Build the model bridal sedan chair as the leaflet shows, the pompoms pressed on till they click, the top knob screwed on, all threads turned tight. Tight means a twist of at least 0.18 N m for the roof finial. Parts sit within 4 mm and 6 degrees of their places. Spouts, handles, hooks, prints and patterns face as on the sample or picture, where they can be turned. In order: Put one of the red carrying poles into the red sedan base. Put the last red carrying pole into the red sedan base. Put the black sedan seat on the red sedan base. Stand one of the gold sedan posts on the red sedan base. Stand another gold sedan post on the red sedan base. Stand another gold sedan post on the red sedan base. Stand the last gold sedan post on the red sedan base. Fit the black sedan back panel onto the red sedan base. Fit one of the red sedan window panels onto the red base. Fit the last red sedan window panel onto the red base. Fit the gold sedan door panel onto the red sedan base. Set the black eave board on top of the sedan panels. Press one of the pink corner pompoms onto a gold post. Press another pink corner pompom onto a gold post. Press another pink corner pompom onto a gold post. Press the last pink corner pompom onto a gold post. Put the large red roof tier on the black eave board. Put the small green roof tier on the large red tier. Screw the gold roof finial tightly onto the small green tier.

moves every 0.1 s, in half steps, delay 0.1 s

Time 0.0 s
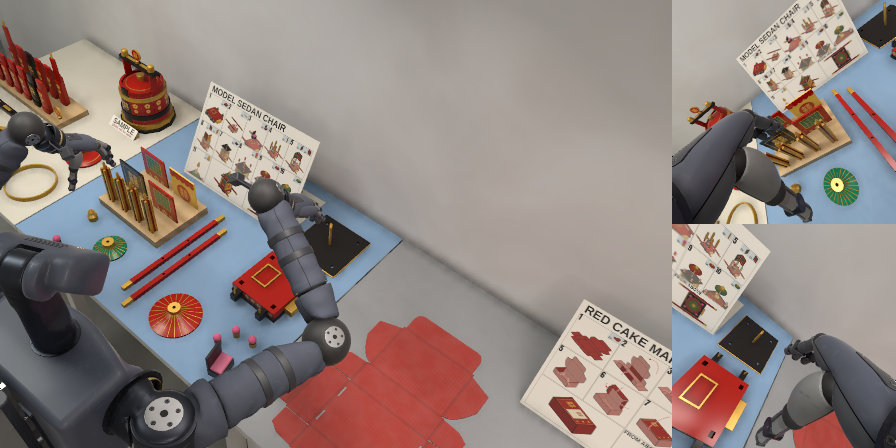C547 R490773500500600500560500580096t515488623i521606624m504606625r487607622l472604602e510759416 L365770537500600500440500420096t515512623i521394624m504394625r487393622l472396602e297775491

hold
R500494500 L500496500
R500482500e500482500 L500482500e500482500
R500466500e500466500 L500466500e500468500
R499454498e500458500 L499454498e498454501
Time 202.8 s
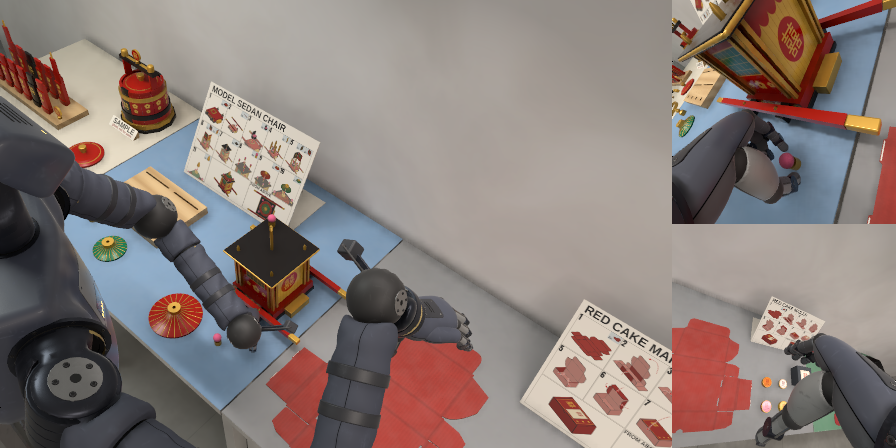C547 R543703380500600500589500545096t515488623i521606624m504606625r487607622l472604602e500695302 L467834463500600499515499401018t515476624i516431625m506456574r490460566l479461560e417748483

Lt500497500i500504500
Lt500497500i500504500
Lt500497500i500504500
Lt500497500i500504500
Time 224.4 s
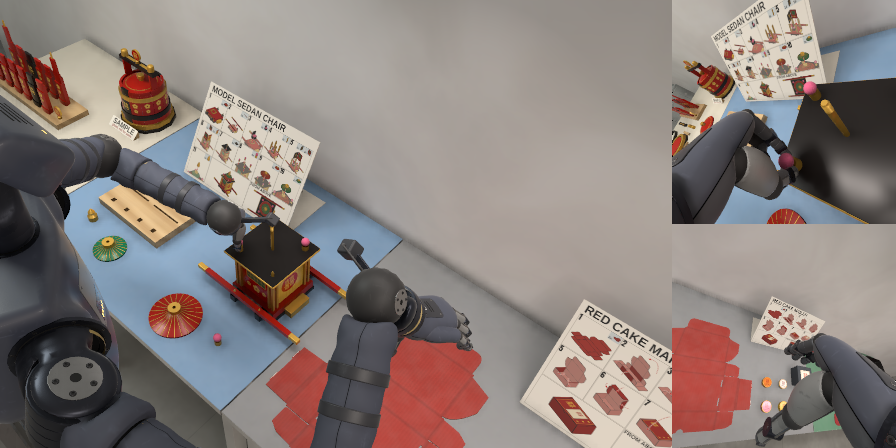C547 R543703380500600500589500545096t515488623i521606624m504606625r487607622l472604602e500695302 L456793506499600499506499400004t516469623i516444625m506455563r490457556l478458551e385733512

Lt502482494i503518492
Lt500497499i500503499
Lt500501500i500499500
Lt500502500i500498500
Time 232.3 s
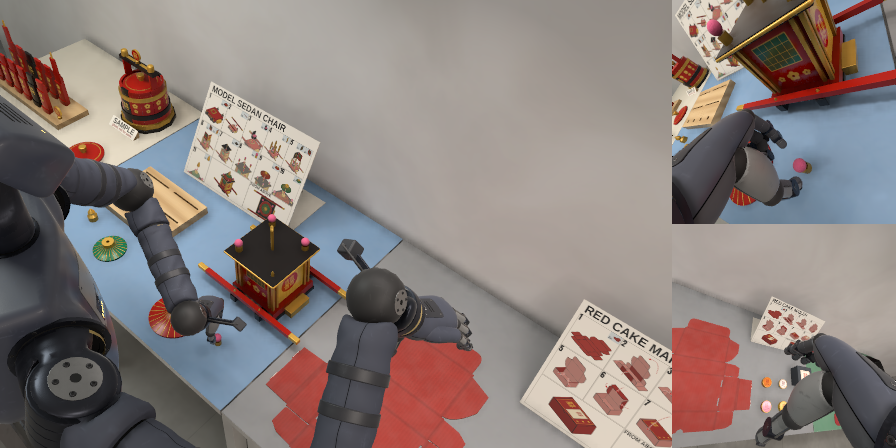C547 R543703380500600500589500545096t515488623i521606624m504606625r487607622l472604602e500695302 L445826464500600500489500401024t515480624i515427626m506457574r490460566l478461560e402744498

L500532500t500496500i500506500
L500534500t500496500i500506500
L500528500t500496500i500506500
L500520500t500496500i500506500
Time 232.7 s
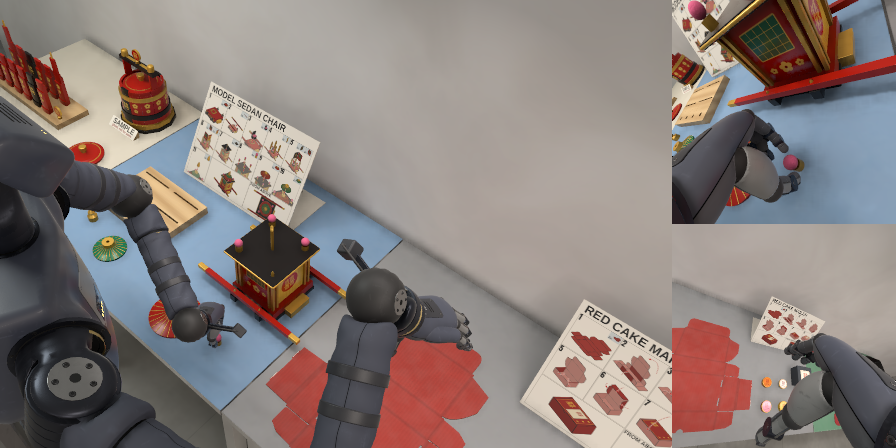C547 R543703380500600500589500545096t515488623i521606624m504606625r487607622l472604602e500695302 L445833464500600500489500401015t515475624i515433626m506457574r490460566l478461560e401747495

L500510500t500496500i501506500
Lt500496500i501506500
Lt500495500i501506500
Lt499495500i500506500
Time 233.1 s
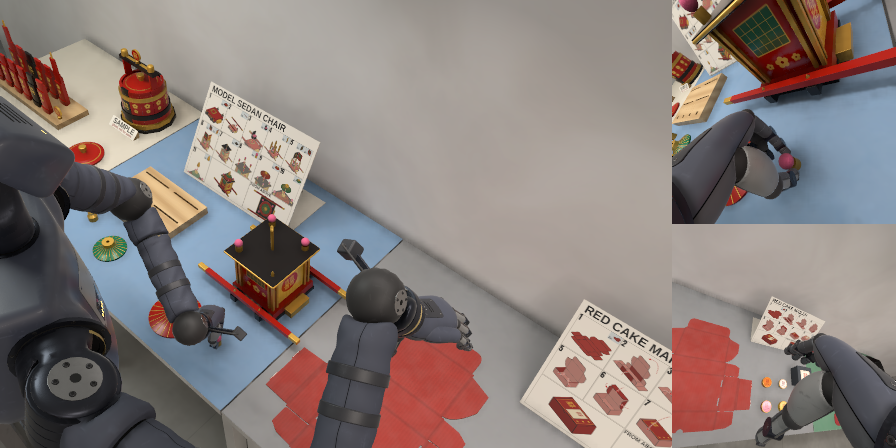C547 R543703380500600500589500545096t515488623i521606624m504606625r487607622l472604602e500695302 L445834464500600500489500401008t515471625i516440626m506457574r490460566l478461560e401747494

Lt500497499i500504498
Lt501490497i502511496m500500498r500500498l501500498
Lt502482494i503517493m500500497r500500497
Lt502480493i503519492m500500497r500500497l501500497
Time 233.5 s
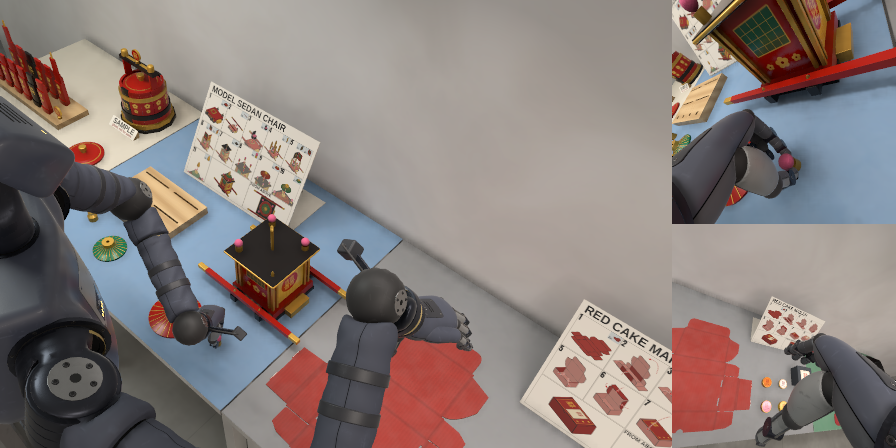C547 R543703380500600500589500545096t515488623i521606624m504606625r487607622l472604602e500695302 L445834464500600500489500401005t515469624i516442625m506457572r490460564l479461558e401747494

L500496500t502480493i503520492m500500497r500500497
L500474500m500500497r500500497l501500498e504486513
L502446501500502500500m500500497r500500497l500500498e505476526
L506420507m500500497r500500497l500500498e503468532
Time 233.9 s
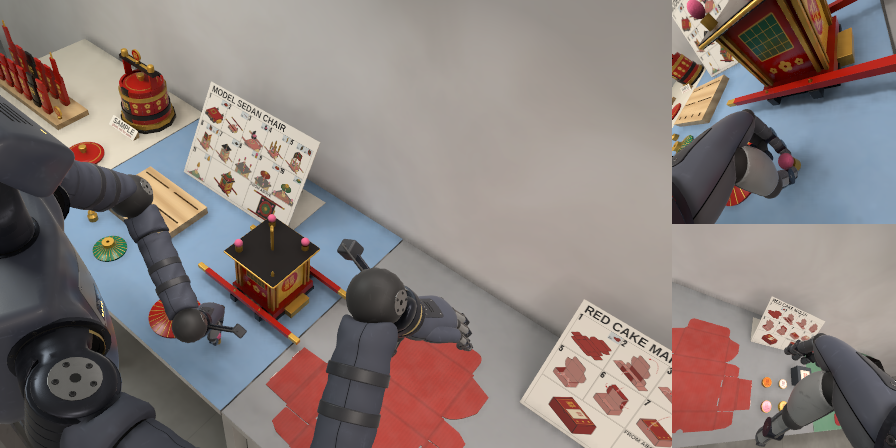C547 R543703380500600500589500545096t515488623i521606624m504606625r487607622l472604602e500695302 L446828464500600500488500401004t515469624i516443625m506456569r490460561l479461555e402745497

L513404509500502500500e504464536
L523398516t503481494m500500497r500499497l500499498e508460535
L533402522500502500500e512458534
L546410531501504502500m500500497l500499498e517454531
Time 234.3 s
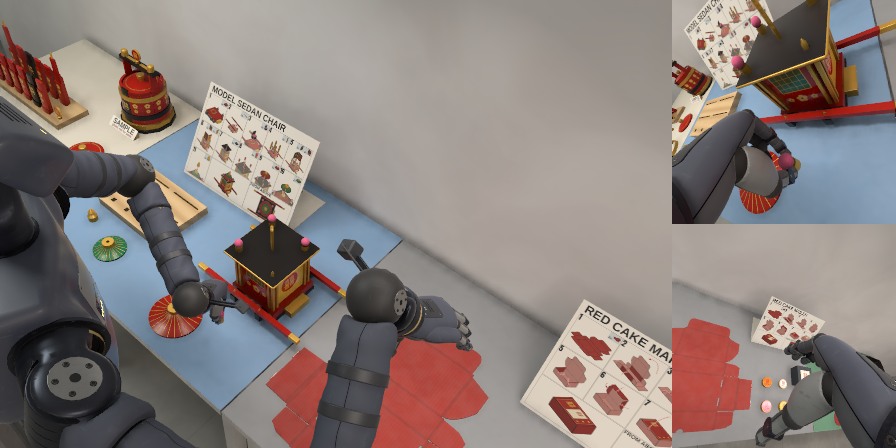C547 R543703380500600500589500545096t515488623i521606624m504606625r487607622l472604602e500695302 L451807467501600500487500401005t515469624i516443625m507456565r490459557l478460553e403736505

L556420538501504502500e520454526
L567432546500504500500m500499498r500499499l500499499e521454523
L575442552500504500500e524458518
L579450553500504500500e525460514
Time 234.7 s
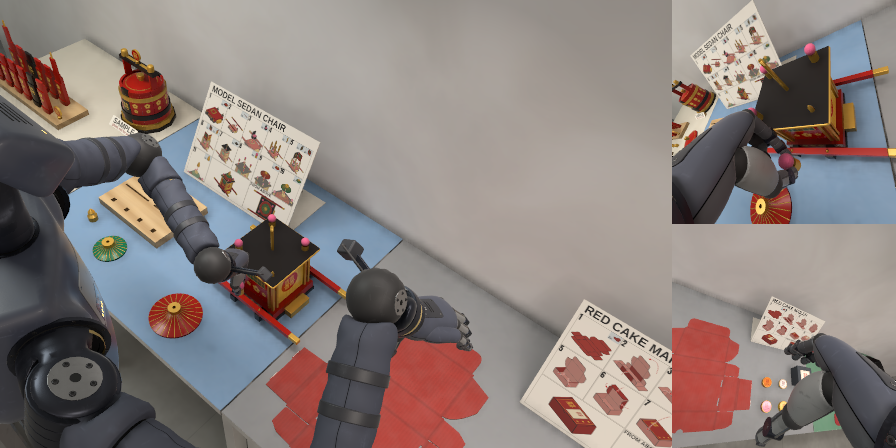C547 R543703380500600500589500545096t515488623i521606624m504606625r487607622l472604602e500695302 L465791477500600500483500401005t515469624i516443625m507455563r490458556l478459551e408726510

L575460552500504500500r499498499
L559482540
L539504527
L518510514
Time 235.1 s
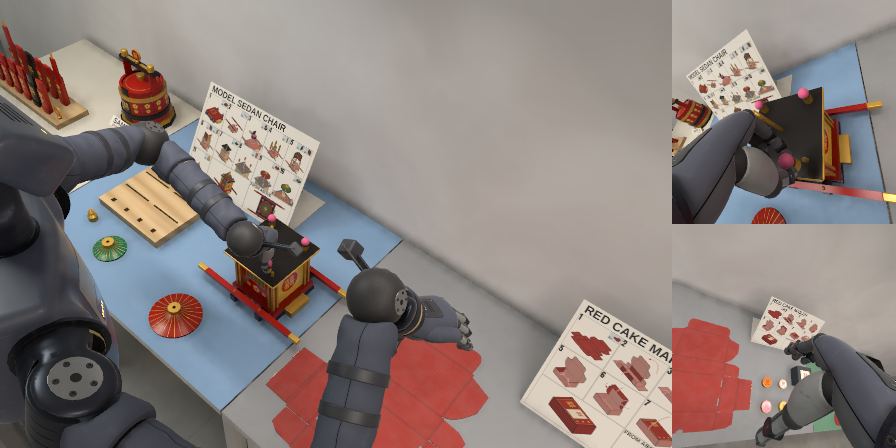C547 R543703380500600500589500545096t515488623i521606624m504606625r487607622l472604602e500695302 L478787486500600500482500402005t515469624i516443625m507455563r490457556l478458551e412722511

hold
L500500500
hold
hold
L500504500
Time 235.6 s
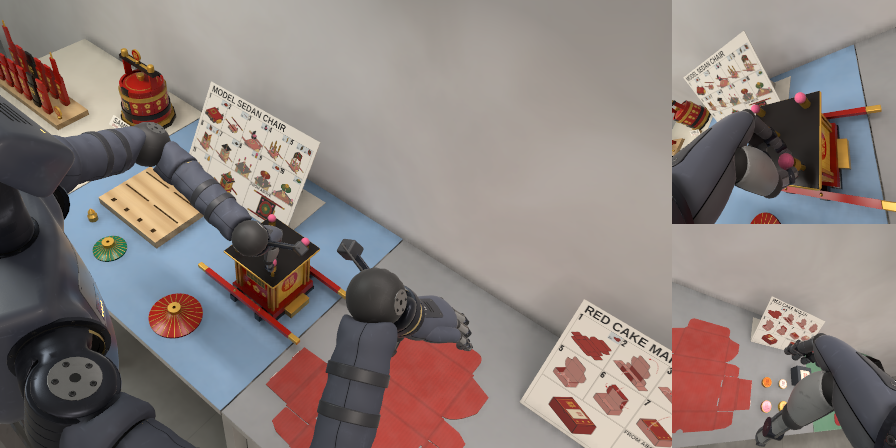C547 R543703380500600500589500545096t515488623i521606624m504606625r487607622l472604602e500695302 L479787487500600500482500402005t515469624i516443625m507455563r490457556l478458551e412722511

L499508498
L499512498
L500512500
L500510500
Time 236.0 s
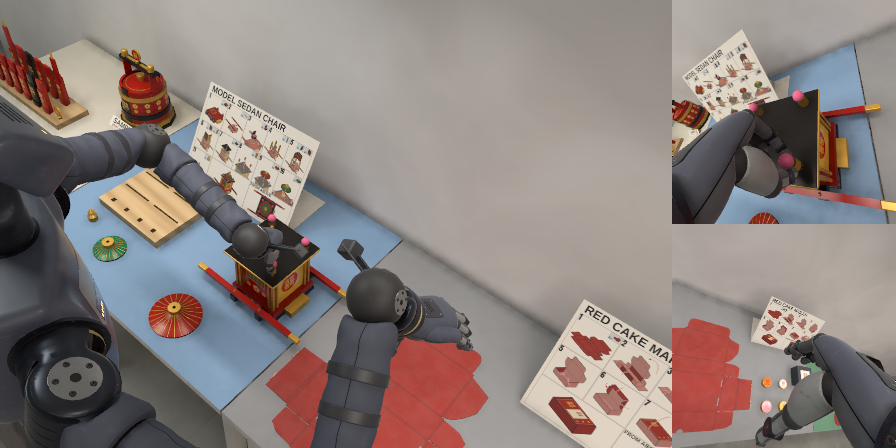C547 R543703380500600500589500545096t515488623i521606624m504606625r487607622l472604602e500695302 L479790486500600500482500402005t515469624i516443625m507455563r490457556l478458551e412723510

L500510500t504480493i503519492
L500512500
L500510500
L499510498
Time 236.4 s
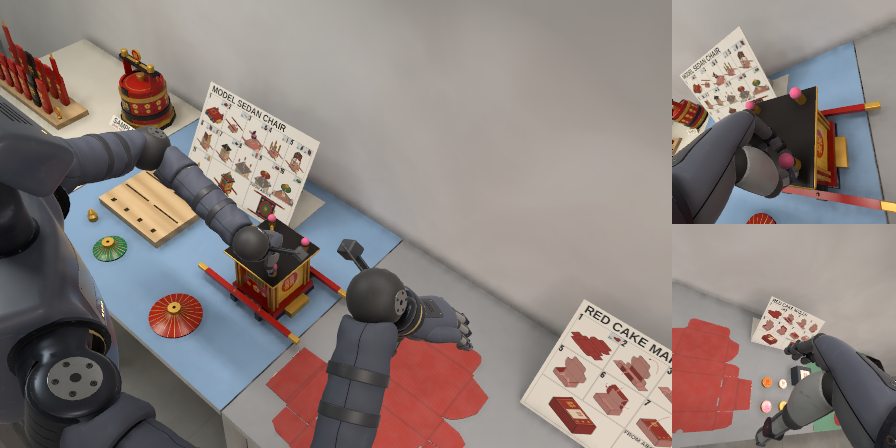C547 R543703380500600500589500545096t515488623i521606624m504606625r487607622l472604602e500695302 L479792487500600500482500402005t516469624i516443625m507455563r490457556l478458551e412724509

L499510498
hold
L500500500
hold
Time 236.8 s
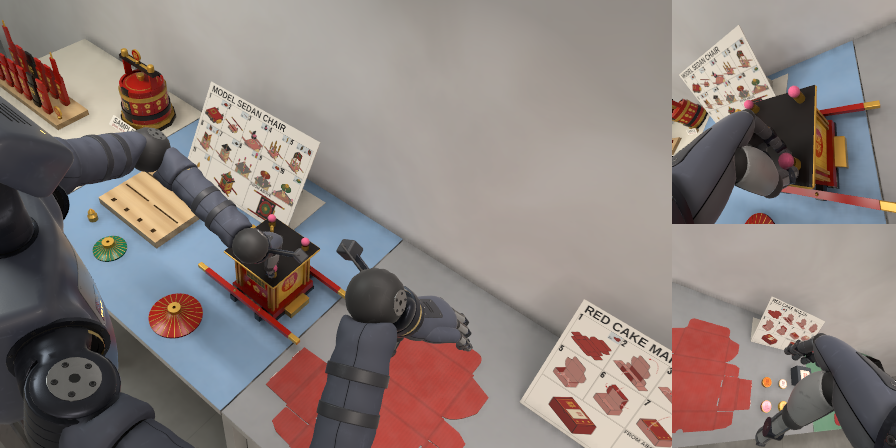C547 R542703380500600500589500545096t515488623i521606624m504606625r487607622l472604602e500695302 L479792486500600500482500402005t516468624i516443625m507455563r490457556l478458551e412724509

hold
hold
hold
hold
Lt501489497i502511496
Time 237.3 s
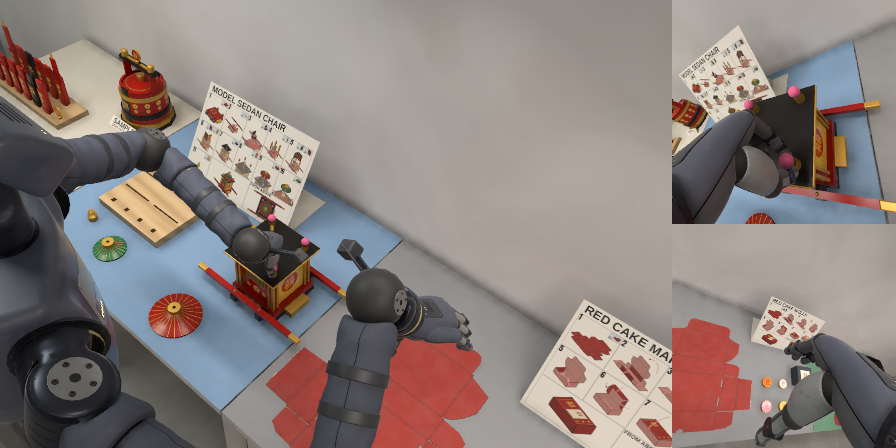C547 R543703380500600500589500545096t515488623i521606624m504606625r487607622l472604602e500695302 L479792486500600500482500402005t516469624i516443625m507455563r490457556l478458551e412724509

L498500501t500499500i500501500
Lt500501500i500499500
Lt500502500i499498500
Lt500503500i499497500
Lt500506500i499491500m500500502r500501502l500500502
